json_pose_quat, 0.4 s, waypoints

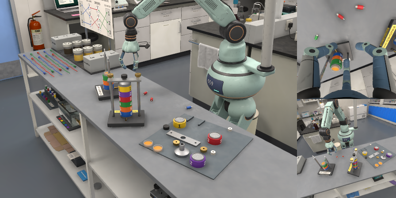R 522 -177 184, 2 -1 -100, 82 57 1, 52, tips 0 -34 146, 29 17 147, -30 17 147. Base. Camera 1167 1334 783, -40 -81 -44, -89 45 -2
{"arm": {"position": [0.522, -0.177, 0.184], "rotation": [0.009, 0.463, 0.887, 0.001], "gripper": 0.052, "thumb": [0.000, -0.034, 0.146], "index": [0.029, 0.017, 0.147], "middle": [-0.030, 0.017, 0.147]}, "base": [0.000, 0.000, 0.000]}

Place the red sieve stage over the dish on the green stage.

{"arm": {"position": [0.491, -0.030, 0.162], "rotation": [0.005, 0.425, 0.905, 0.003], "gripper": 0.072, "thumb": [0.000, -0.044, 0.146], "index": [0.038, 0.022, 0.147], "middle": [-0.039, 0.022, 0.147]}}
